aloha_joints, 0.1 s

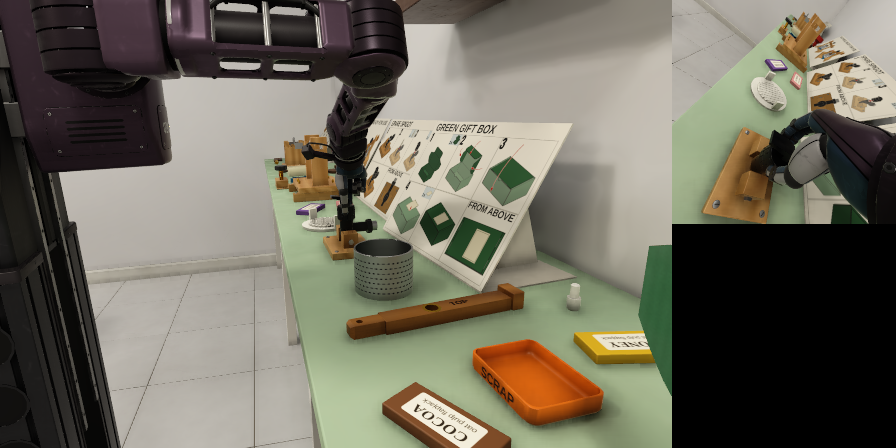R joints 90 9 -113 94 70 -32 29, 455 144 96, 0 0 -100, 37 93 0, 29, tips 13 19 104, 20 61 105, 5 60 105, -8 34 49, -18 34 44. Torso joints 677. Base. Camera 170 -701 296, 28 92 -26, 95 -30 -4
[1.576, 0.163, -1.979, 1.638, 1.222, -0.561, 0.511, 0.36, 0.013, 0.019, 0.104, 0.020, 0.061, 0.105, 0.005, 0.060, 0.105, -0.008, 0.034, 0.049, -0.018, 0.034, 0.044, 0.677, 0.000, 0.000, 0.000]

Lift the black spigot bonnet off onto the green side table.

[1.582, 0.157, -1.984, 1.574, 1.505, -0.515, 0.119, 0.17, 0.013, 0.039, 0.098, 0.019, 0.051, 0.103, 0.004, 0.051, 0.102, -0.008, 0.035, 0.048, -0.018, 0.034, 0.044, 0.677, 0.000, 0.000, 0.000]
